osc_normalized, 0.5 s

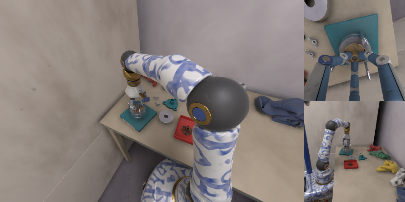R 396 298 100, 1 0 -100, -31 95 0, 15, tips 0 -15 146, 14 9 146, -12 8 146. Base. Camera 19 163 554, 67 10 -73, 15 -99 0

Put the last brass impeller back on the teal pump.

[-0.005, 0.003, -0.022, 0.000, 0.000, 0.000, 0.76, 0.000, -0.077, 0.034, 0.105, 0.061, 0.057, -0.096, 0.049, 0.053, 0.000, 0.000, 0.000]
